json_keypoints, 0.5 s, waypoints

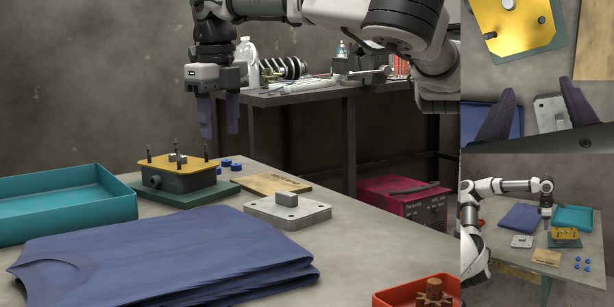R 658 5 137, 1 -1 -100, -79 -62 -1, 51. Base. Camera 696 1056 328, -5 -97 -22, -100 6 -6
{"arm": {"points": [656.4, 5.6, 257.1, 686.0, 26.8, 137.3, 629.8, -17.2, 136.9]}, "base": [0.0, 0.0, 0.000]}

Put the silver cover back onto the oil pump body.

{"arm": {"points": [571.4, 89.5, 241.1, 594.2, 105.2, 121.3, 550.8, 73.7, 121.0]}, "base": [-0.1, 0.2, 0.000]}
